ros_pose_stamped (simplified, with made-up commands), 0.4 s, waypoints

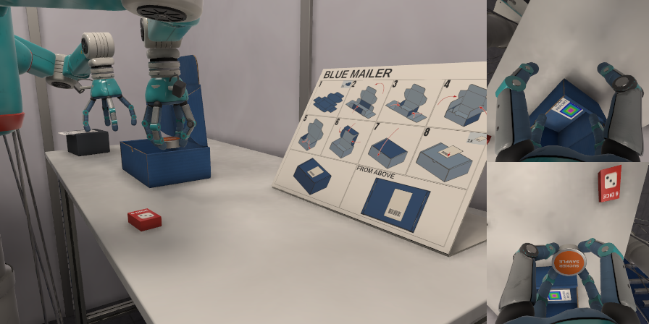R 371 -226 126, 3 1 -100, -61 79 -1, 43, tips 0 -26 123, 29 0 122, 0 30 123, -27 0 123. L 355 155 127, 7 0 -100, 10 99 0, 111, tips 0 62 123, 62 0 124, 0 -62 123, -62 0 123. Base. Camera 74 -947 244, 54 82 -21, 83 -55 -2
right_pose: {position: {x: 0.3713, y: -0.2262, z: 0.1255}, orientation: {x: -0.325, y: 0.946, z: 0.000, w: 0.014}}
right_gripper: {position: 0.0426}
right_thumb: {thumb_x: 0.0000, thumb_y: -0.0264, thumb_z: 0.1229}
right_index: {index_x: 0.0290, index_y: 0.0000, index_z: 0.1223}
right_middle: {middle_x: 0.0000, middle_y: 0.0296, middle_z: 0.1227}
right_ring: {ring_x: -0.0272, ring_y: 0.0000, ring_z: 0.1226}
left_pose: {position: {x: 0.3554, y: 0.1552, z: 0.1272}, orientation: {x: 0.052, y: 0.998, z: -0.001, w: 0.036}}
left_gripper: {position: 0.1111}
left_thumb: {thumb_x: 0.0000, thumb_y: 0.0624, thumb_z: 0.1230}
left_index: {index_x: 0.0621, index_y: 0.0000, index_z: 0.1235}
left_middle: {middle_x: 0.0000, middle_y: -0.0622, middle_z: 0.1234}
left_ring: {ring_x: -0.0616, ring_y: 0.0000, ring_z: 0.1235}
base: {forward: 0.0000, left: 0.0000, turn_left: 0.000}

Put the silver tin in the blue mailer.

right_pose: {position: {x: 0.3654, y: -0.1264, z: 0.1255}, orientation: {x: -0.335, y: 0.942, z: 0.003, w: 0.004}}
right_gripper: {position: 0.0282}
right_thumb: {thumb_x: 0.0000, thumb_y: -0.0085, thumb_z: 0.1149}
right_index: {index_x: 0.0060, index_y: 0.0000, index_z: 0.1124}
right_middle: {middle_x: 0.0000, middle_y: 0.0037, middle_z: 0.1115}
right_ring: {ring_x: -0.0026, ring_y: 0.0000, ring_z: 0.1113}
left_pose: {position: {x: 0.3717, y: 0.2524, z: 0.1272}, orientation: {x: 0.054, y: 0.998, z: 0.000, w: 0.032}}
left_gripper: {position: 0.1117}
left_thumb: {thumb_x: 0.0000, thumb_y: 0.0624, thumb_z: 0.1229}
left_index: {index_x: 0.0626, index_y: 0.0000, index_z: 0.1234}
left_middle: {middle_x: 0.0000, middle_y: -0.0627, middle_z: 0.1233}
left_ring: {ring_x: -0.0621, ring_y: 0.0000, ring_z: 0.1234}
base: {forward: -0.0006, left: 0.0000, turn_left: 0.001}
